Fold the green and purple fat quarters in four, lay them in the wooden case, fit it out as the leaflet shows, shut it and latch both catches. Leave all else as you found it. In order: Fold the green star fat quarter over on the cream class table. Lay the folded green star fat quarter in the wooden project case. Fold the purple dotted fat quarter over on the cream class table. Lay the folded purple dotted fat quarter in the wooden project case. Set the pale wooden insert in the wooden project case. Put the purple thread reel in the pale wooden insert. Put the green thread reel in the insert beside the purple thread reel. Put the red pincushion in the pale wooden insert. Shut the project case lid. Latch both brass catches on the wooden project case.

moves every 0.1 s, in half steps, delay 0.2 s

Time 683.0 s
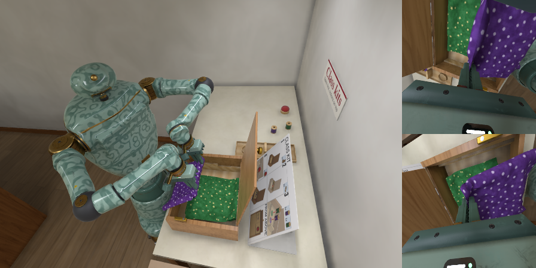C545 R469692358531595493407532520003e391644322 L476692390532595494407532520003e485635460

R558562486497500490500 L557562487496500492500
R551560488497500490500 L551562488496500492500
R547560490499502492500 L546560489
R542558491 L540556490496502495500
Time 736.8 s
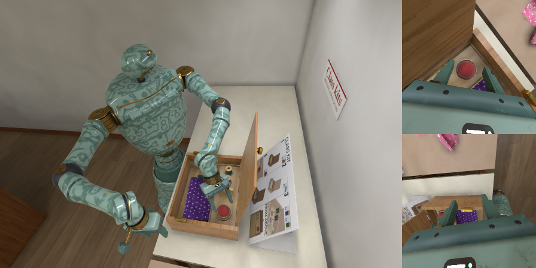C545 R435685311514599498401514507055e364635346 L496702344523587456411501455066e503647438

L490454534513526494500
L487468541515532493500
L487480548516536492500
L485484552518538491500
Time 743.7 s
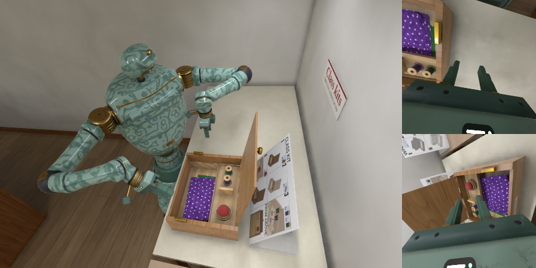C545 R443684346570570485432572514033e331651355 L483694441500600500521500598044e536641490

R480574503500500504500
R488562503500500504500
R492554502500500504506
R494544501
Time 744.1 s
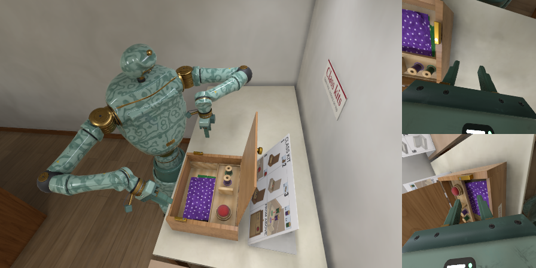C545 R438699347568572486429569515037e329654356 L483694441500600500521500598044e536641490

R497540502501502502504
R498534501501502502500
R498530501499500503500
R498518501
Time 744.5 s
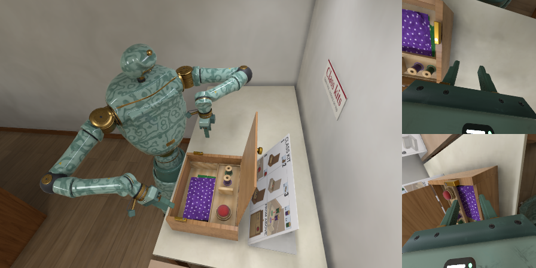C545 R437710347566574486428568516047e329658357 L483694441500600500521500598044e536641490

R500504500500500500500
hold
hold
R500456500
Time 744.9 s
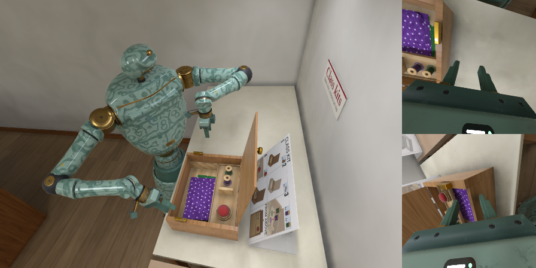C545 R437713347566574486427567515047e330659357 L483694441500600500521500598044e536641490

R504414500500500500504e498464492
R524398497
R547400492499500498506
R568402489500500496500
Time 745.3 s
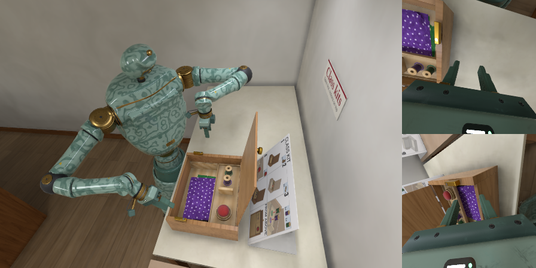C545 R438702347566574486428567516051e331654356 L483694441500600500521500598044e536641490

R581402483500500496507
R593400483500500496500e597476467
R599402482500498496507e604466471
R601404481500500496500
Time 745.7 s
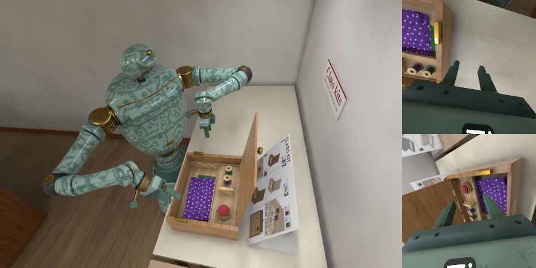C545 R453682344567573486429569515064e347651349 L483694441500600500521500598044e536641490

R602404480499500494508
R602404480499500494500
R601404481499500494507
R601404481
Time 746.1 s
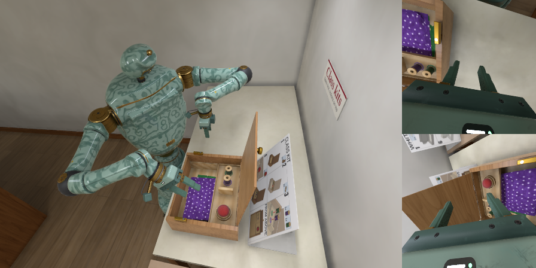C545 R475662340569571486431571515079e370642346 L483694441500600500521500598044e536641490

R601410481499502494507
R596426481
R591448480497500495497
R582476481
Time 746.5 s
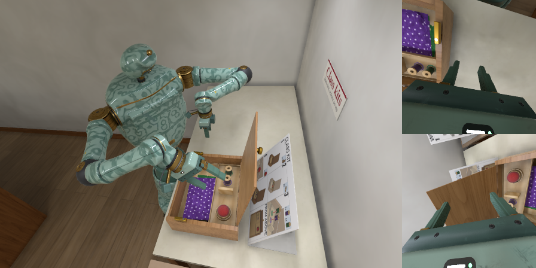C545 R496642335571569486433573515093e393631351 L483694441500600500521500598044e536641490

R574500483498502497497
R563526485
R554542486499502498497
R546546486
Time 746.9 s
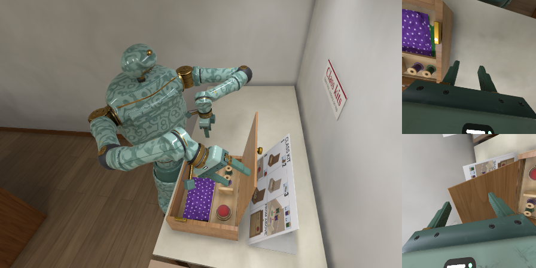C545 R511638332572568486434574514087e407627359 L483694441500600500521500598044e536641490

R538542489
R521526492
hold
hold
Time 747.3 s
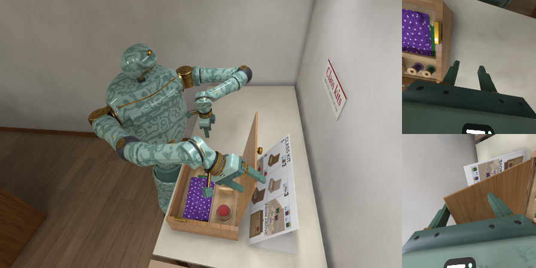C545 R522647330573567486434574514084e419629369 L483694441500600500521500598044e536641490

hold
R473488502500500500482
R447478509500500500469
R430478512
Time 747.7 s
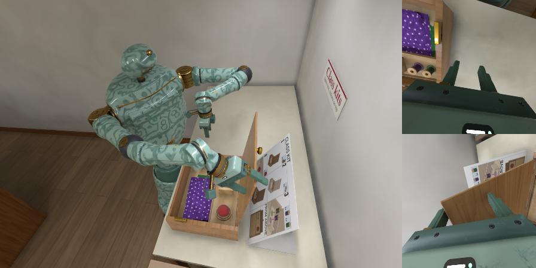C545 R522647330573567485434574514084e419629368 L483694441500600500521500598044e536641490

R436492511501502497490
R436490513501500497491
R429494515501500497490
R422498517
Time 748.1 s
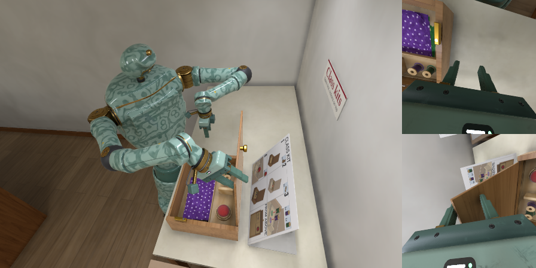C545 R508642333571568484433573514045e400630355 L483694441500600500521500598044e536641490

R415506519500500500493
R409514520501500502500
R405522521502500503495
R403534522
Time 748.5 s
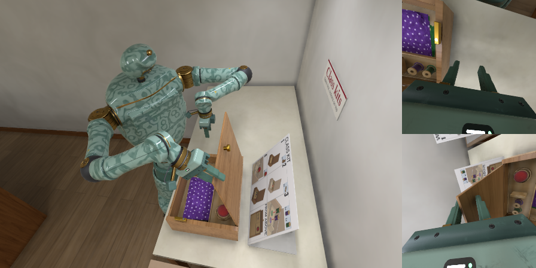C545 R491643336572568484433573514031e383633348 L483694441500600500521500598044e536641490

R405542521502500503496
R409552520
R415558519500498504500
R418566519
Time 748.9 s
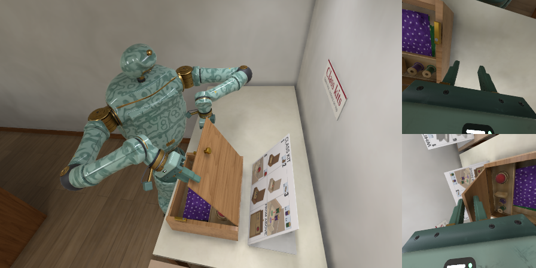C545 R471651340570570485432572515022e363639346 L483694441500600500521500598044e536641490

R422572517501500502504
R429578515501500502500
R438584514499500503504
R445590513
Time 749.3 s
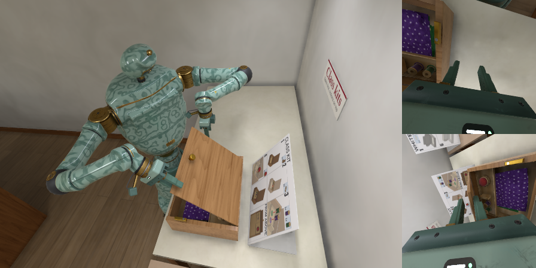C545 R456663344569571485431571515026e349645348 L483694441500600500521500598044e536641490

R451592511501500502504e440518525
R459590509502500503500
R466586509502500503503
R474582507
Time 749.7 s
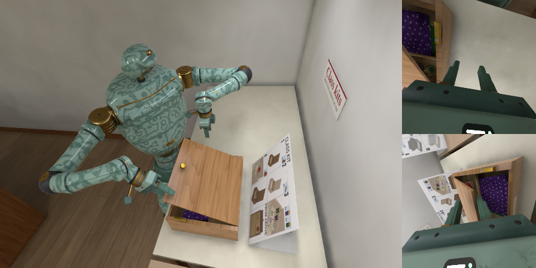C545 R443684346568571485430570515034e333651354 L483694441500600500521500598044e536641490

R482574504499500503500
R488564503
R492552502499500503506
R494544501
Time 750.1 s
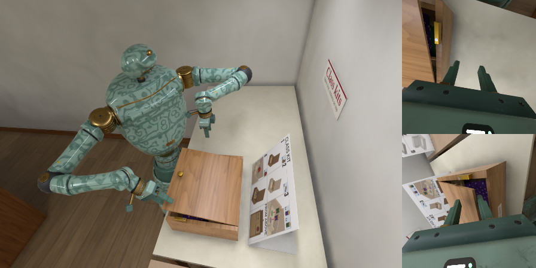C545 R438701348567573486429569515038e329655356 L483694441500600500521500598044e536641490

R497538502501500502503
R497534502501500502500
R498528501501500502500
R498516501
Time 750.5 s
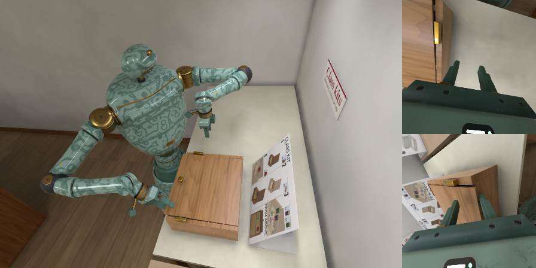C545 R437710348566574486428568515047e329658357 L483694441500600500521500598044e536641490

hold
hold
hold
R488498503504500518500
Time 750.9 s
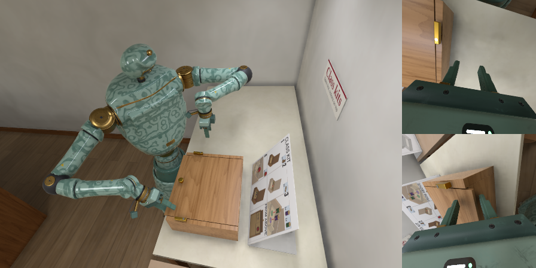C545 R437714348566574486427567515047e330659357 L483694441500600500521500598044e536641490

R475492506508500537500e528476481
R474478507508500540500
R476466507506500534500
R481452507507498526500 L498500501
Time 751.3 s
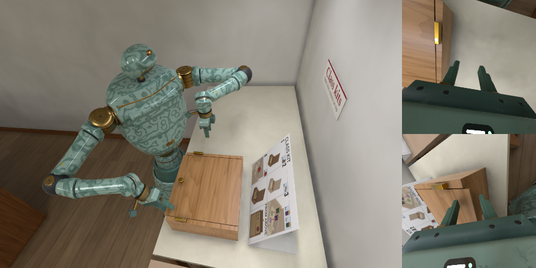C545 R434713348553584489418554518047e332657355 L483694441500600500521500598044e536641490

R487444506505494520500 L497500499
R494442501501488513500 L495500496
R501444497498482508500 L493500493
R507458493495474508500 L491500489
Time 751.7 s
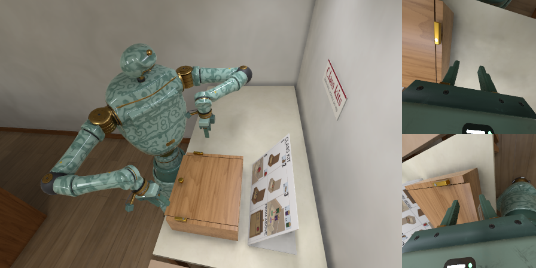C545 R430701349537593493409538516047e337650352 L483694441500600500521500598044e536641489

R514474492495468510500 L489500486
R517488490495462510500 L485500483
R519496489494456509500 L484502482e493508469
R518500487494456509500 L483502480
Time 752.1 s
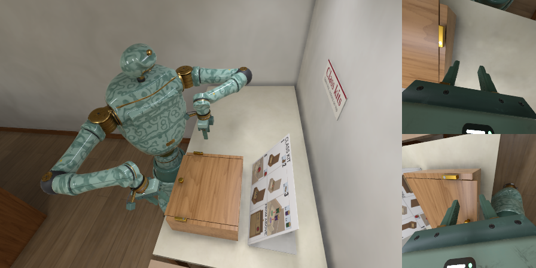C545 R433695347532595498405532493047e343647350 L480694438500600500521500598044e535641485

R519500486493456511500 L483502480
R521498485493454511500 L485500479
R520500488492454510500 L483500480
R519502486492456510500 L484500482
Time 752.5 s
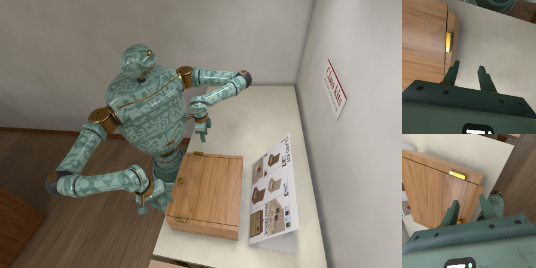C545 R436695344525597502410525465047e349646348 L477695434500600500521500598044e534642480

R518500484492456510497 L484502482
R519500486492456510497 L483502480
R519500486492454510500 L483502480
R519500486492454510500 L483500480
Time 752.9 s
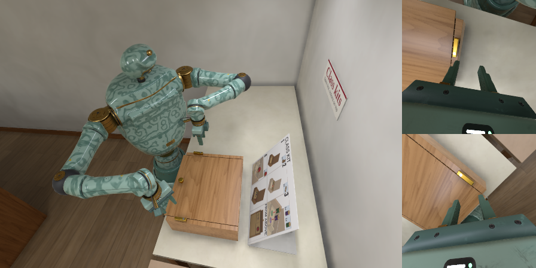C545 R441696341516599504427515433044e360642346 L474695429500600500521500598044e531642472

R518500484494456509500 L484500482
R518498484492456510500 L483502480
R518500484492456510500 L483502480
R520500483492456510500 L486502481
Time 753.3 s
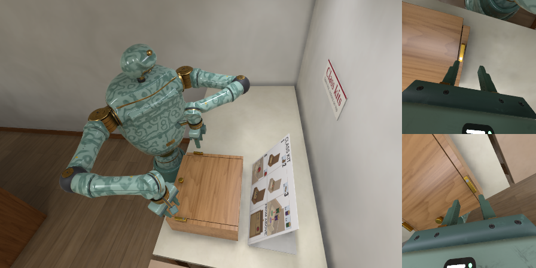C545 R445696337507600504453507412044e370639346 L470696424500600500521500598044e529642467

R518500484494458509500 L487500482
R511498491494472506500 L490500487
R503498498
hold
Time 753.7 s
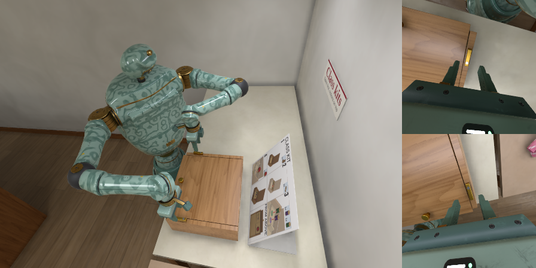C545 R449696334500600500479500402044e377636347 L468696421500600500521500598044e526642462

hold
hold
hold
R498526501 L498524501
R497550502 L498546501
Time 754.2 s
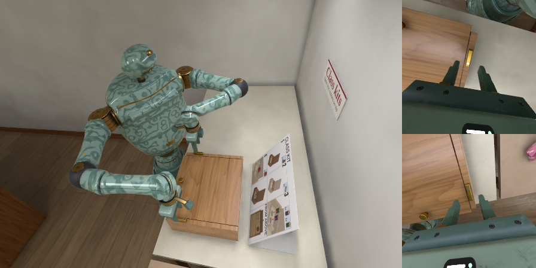C545 R449696334500600500479500402044e377636347 L468696421500600500521500598044e526642462

R497556499 L500552500e498550504
R497548499 L500546500
R498540501 L501540502
R499532503500500500460 L501532502500500500460
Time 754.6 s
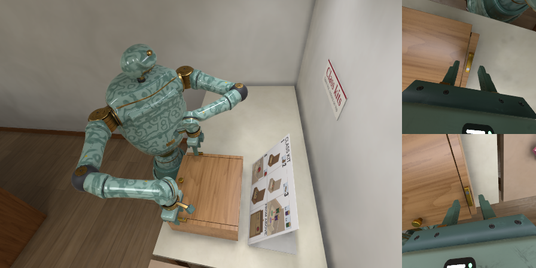C545 R448707334500600500479500402044e378642347 L468706421500600500521500598044e526651463

R501518502500500500460 L498518501500500500460
R498506501500500500461 L498504501500500500474
hold
R498498501500504500500 L498500501500496500500
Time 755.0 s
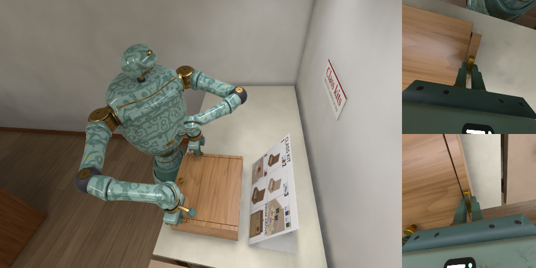C545 R448711334500600500479500402012e378644347 L468711421500600500520500598011e525654463

R499498503500524500500 L499500498500476500500
R501498506500548500500 L500500496500454500500
R501498506500560500500 L499500494500440500500
R503498505502562499500 L500500493500438500500
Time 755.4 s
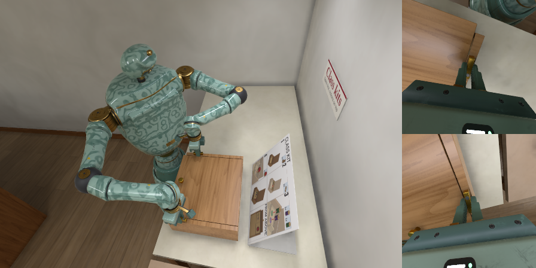C545 R449711335500600500463500407012e378645347 L468711420500600500503500600011e525653463

R503498505503562501500 L501500495500438500500e498490497
R502498503503562501500 L501500495500438500500
R504498502503562501500 L501500495500440500500
R504498502503562501500 L503500493500440500500
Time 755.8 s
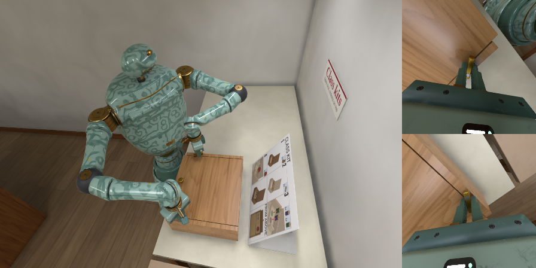C545 R450711336500600499426500433012e378646347 L468711419500600500458500591011e525650462

R503498501503562501500 L504500495500438500500
R503498501503562501500 L504500495500438500500
R502498499503564501500 L504500495500438500500
R502498499503564501500 L505500497500438500500e499492498
